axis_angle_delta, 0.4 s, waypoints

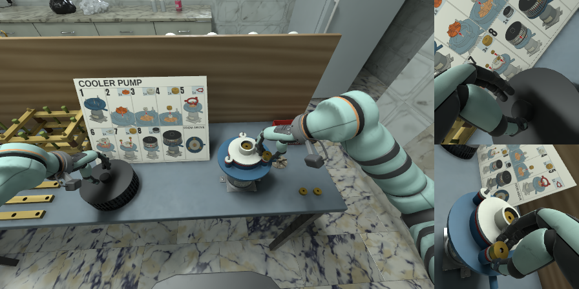R 432 -153 178, 1 0 -100, 67 74 0, 20, tips 10 23 104, 21 55 105, 5 55 105. L 437 327 99, 0 -1 -100, -99 16 0, 36, tips 13 -15 105, 20 -63 106, 5 -63 105. Base. Head -2 41. Camera 149 -3 551, 65 -3 -76, -4 -100 1

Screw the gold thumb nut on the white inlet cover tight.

right position: 0.0 0.0 0.0; rotation: -0.40 0.46 0.79 0.2; gripper: 3.4; thumb: 0.3 -0.8 0.0; index: 0.0 0.7 0.0; middle: 0.0 0.7 0.0
left position: 0.0 0.0 0.0; thumb: 0.0 0.0 0.0; index: 0.0 0.0 0.0; middle: 0.0 -0.1 0.0
base: 0.0 0.0 0.0
